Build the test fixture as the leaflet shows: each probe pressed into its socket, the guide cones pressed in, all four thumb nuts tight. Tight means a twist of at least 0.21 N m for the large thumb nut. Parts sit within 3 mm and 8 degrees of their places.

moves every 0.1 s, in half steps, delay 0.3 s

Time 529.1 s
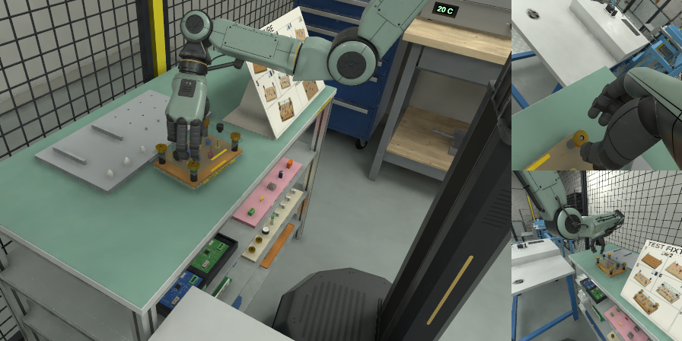C538 R475637442500600500485500401038t519528649i531584650m508584650r487548580e558578451

R498538500500500500500
R500532500
R500522500
R500510500
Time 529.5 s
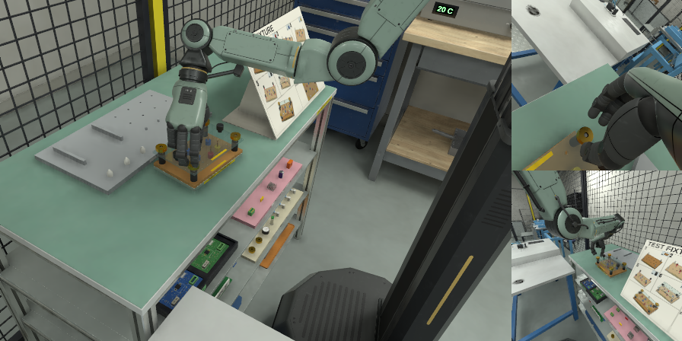C538 R475641442500600500485499401038t519528649i531584650m508584650r487548580e557578451

R500502500
hold
Rt500504500i500496500m500496500
Rt500505500i500494500m500495500
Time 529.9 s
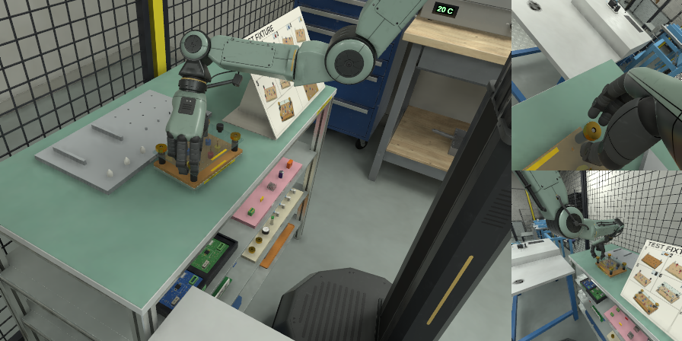C538 R475647442500600500485500401038t519528649i531584650m508584650r487548580e556578451

Rt500505500i500494500m500495500
Rt500505500i500494500m500495500
Rt500505500i500494500m500495500
Rt500505500i500494500m500495500
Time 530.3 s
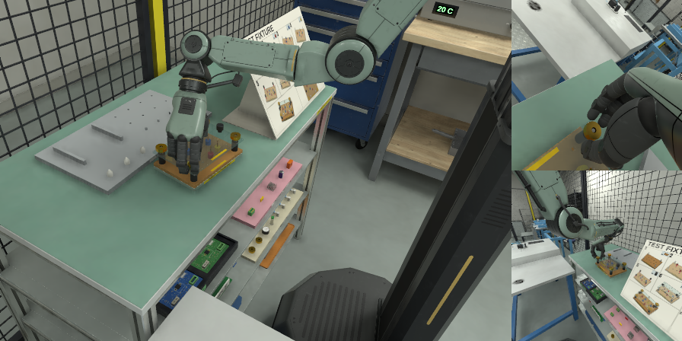C538 R475648442500600500485500401030t519532649i531580650m508580650r487548580e556578451

Rt500502500i500499500m500495500
Ri499497499m500499499
Rt501512496i498492497m500495497r500500499
Rt502523493i498487496m500490496r500500496
Rt503527490i498485495m500488495
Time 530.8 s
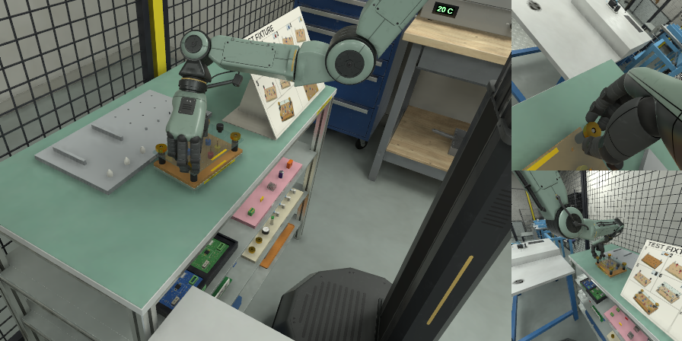C538 R475647442500600500485500401021t519535649i531576651m508574651r487548580e556578451

Ri498485495r500500496
Ri497485495r500500497
Rm499488495r500500497
Rr500500497
Rt504525491r500501497
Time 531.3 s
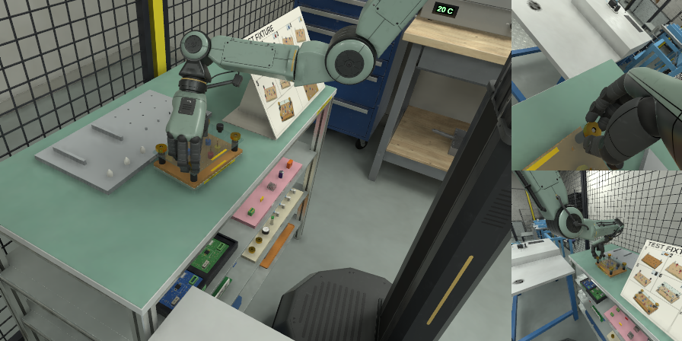C538 R475648442500600500485500401017t519538648i532575650m508574650r487548575e556578451

Rt504522493i498486496m499490496r500501497
R500500500500506500500t503520494i498487496m500491496r500501497
R500500500500514500500m500491496
R500500500500520500500t503522493i497486496m500490496r500501498
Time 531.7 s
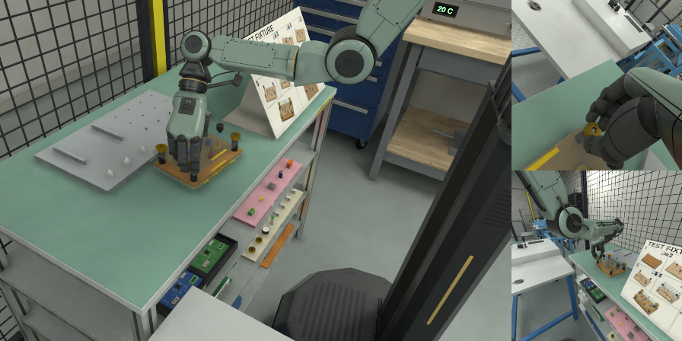C538 R475648442500600500485500401017t519538648i531575650m508573650r487549571e556578451

R502500500500522500500i497487496r500502499
R500500500500522500500t504521493m499491496
R500500500500522500500i498488496
R500500500500522502500
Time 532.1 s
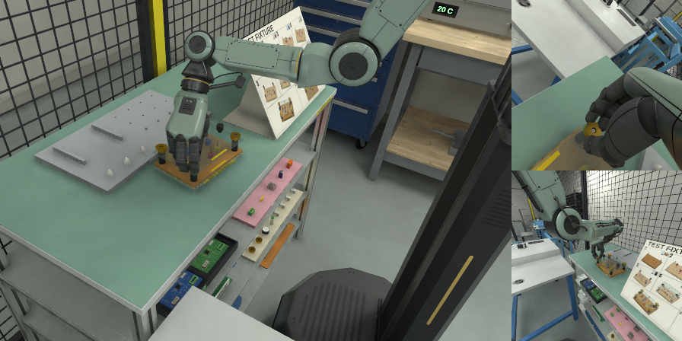C538 R475648442500600499476499403018t518537648i531574650m508573650r487550568e559579451

R500500500500522502500t505524492i498486495m500489495
R500500500500522500500t506527491i497485495m500488495
R500500500500522500500t507530489i497484494m499487494
R500500500502522500500
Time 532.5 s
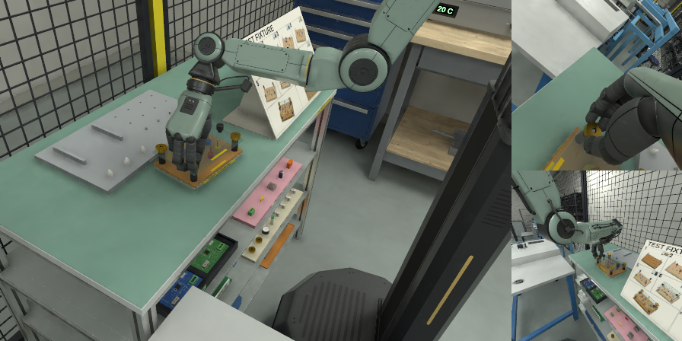C538 R475648442500600499460499408018t518537648i531574650m508573650r487552568e565581449

R500500500502522500500
R500498500500522502500
R500500502500522502500
R500500500500522500500
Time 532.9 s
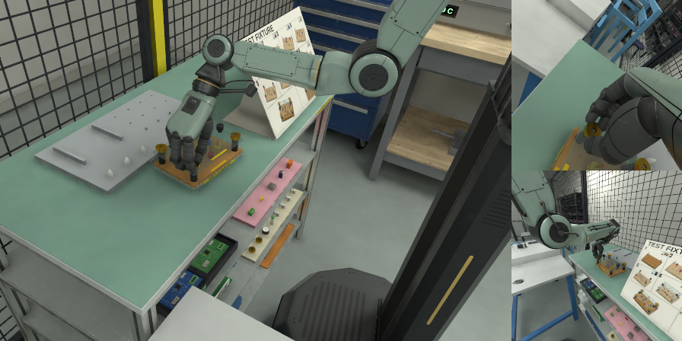C538 R475648442500600500446500416017t517537648i531573650m508573649r487552568e570583448

R500498500500522500500
R500498500500522500500t510530489
R500500500500522500500
R500500500500522502500
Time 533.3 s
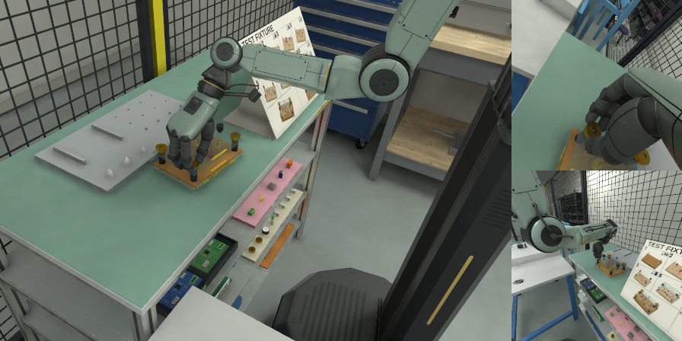C538 R475648442500600500432500426017t516538648i532573650m507574649r487552568e575584446

R500498500500522502500
R500498500500522500500
R500500500500522500500t512530489m500486494
R500498498500522500500
